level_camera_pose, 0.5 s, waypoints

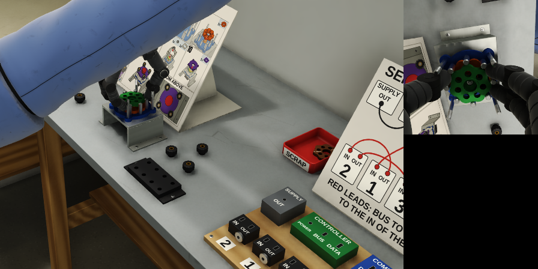R -111 738 1218, 0 100 0, -90 0 -44, 48, tips 0 -37 176, 15 28 178, -15 37 178. Camera 832, 3 56 83, 100 -5 0
R472684554500600500410500456048t500500500i500500500m500500500

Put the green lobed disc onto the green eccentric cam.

R472686555500600500410500456033t500505499i500496499m500496499
